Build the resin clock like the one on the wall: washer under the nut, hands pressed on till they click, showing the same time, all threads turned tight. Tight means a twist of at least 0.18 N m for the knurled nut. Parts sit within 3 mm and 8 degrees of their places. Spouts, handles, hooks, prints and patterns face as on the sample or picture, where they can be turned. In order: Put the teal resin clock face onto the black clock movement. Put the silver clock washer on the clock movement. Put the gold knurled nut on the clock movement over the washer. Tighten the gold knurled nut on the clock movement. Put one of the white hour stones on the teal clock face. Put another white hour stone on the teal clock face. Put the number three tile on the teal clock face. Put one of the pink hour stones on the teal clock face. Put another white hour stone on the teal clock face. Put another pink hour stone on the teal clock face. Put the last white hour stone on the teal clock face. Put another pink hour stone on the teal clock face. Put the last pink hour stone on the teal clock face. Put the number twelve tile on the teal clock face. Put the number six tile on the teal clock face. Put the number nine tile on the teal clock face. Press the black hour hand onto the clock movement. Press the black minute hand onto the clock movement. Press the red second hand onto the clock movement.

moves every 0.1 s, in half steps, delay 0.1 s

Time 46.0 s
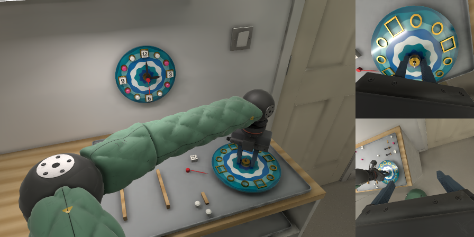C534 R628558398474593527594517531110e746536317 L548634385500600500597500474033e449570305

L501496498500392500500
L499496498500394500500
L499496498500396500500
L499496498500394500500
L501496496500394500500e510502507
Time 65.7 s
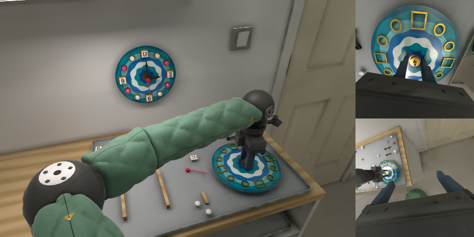C534 R628558398474593527594517531110e746536317 L548635385500600500512500401025e449573305

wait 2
L499496496500504500500
L499496496500510500500
L499496496500536500500
L499496498500574500500e510498507
L499496498500596500500
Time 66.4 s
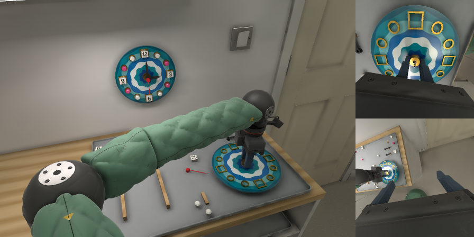C534 R628558398474593527594517531110e746536316 L548635385500600500499500400025e449573305

L499496498500602500500
L499496498499604502500
L499496498499604502500
L499498498500604500500
L499498498500602500500
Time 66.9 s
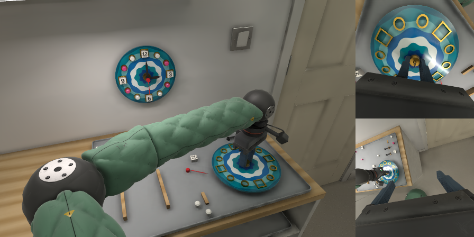C534 R628558398474593527594517531110e746536317 L548635385500600500414500448025e449572305

L499498498500586500500
L499498498500558500500
L499496498502540501500
L499496498502534501500
L499498498500534500500
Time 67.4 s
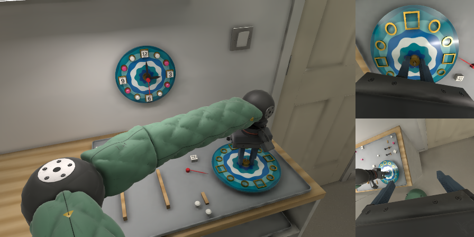C534 R628558398474593527594517531110e746536317 L548635385500600500400500508025e449571305

L499498498499534502500
L499498498499552502500
L499498498500578500500
L499498498502596501500
L499498498502602501500
